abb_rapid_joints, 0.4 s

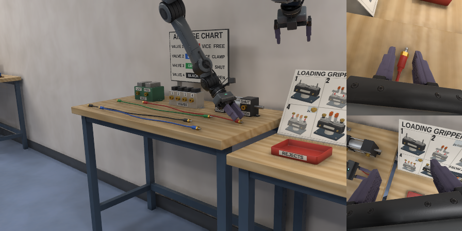R joints -48 20 -25 144 25 -49 164, 274 -158 1206, 65 16 -75, 31 -95 6, 94. L joints 35 25 -112 56 -6 27 -156, 278 75 881, -10 -74 -66, -99 13 1, 34. Torso joints 772. Base. Camera -1042 -647 1230, 75 62 -22, 63 -78 -4
T_ROB_R: MoveAbsJ [-47.8,20.0,-25.3,143.8,24.8,-48.9,164.4], vmax, fine, tool0;
T_ROB_R: g_MoveTo 94.0;
T_ROB_L: MoveAbsJ [34.6,25.1,-112.0,55.6,-6.1,26.7,-155.8], vmax, fine, tool0;
T_ROB_L: g_MoveTo 34.3;
Set_torso [771.6];
Set_base [0.0,0.0,0.0];

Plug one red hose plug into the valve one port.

T_ROB_R: MoveAbsJ [-47.8,20.1,-25.2,143.8,24.7,-48.9,164.6], vmax, fine, tool0;
T_ROB_L: MoveAbsJ [33.3,22.8,-112.0,51.4,-5.6,28.0,-155.8], vmax, fine, tool0;
Set_base [0.1,-0.1,0.0];
